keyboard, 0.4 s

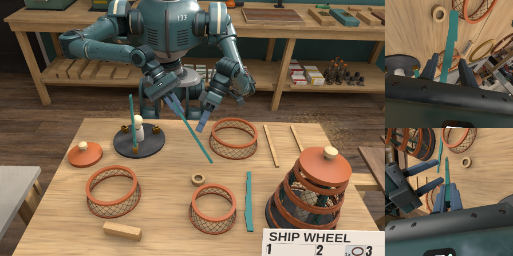R -33 528 732, 56 74 -37, -83 50 -25, 7. L 38 564 694, -40 79 -46, -9 -54 -84, 42. Base. Camera 766, 1 63 77, 100 -2 0

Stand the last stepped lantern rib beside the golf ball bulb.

R> a10 r4 w13 k2 q9 j4 x7 L> d58 f26 s31 k10 e20 l20
